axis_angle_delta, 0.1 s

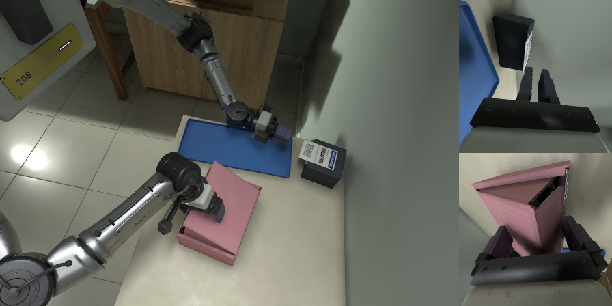R 515 -69 128, 31 2 -95, -95 -6 -31, 94. L 634 275 105, 99 5 -9, 9 0 100, 14. Base. Camera 650 -309 856, -17 50 -85, 90 42 7

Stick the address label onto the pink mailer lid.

right position: -1.2 0.3 0.7; rotation: 0.10 -0.99 0.00 3.4
left position: 0.0 0.0 0.0; rotation: -0.90 -0.41 0.14 0.1
base: 0.0 0.0 0.0
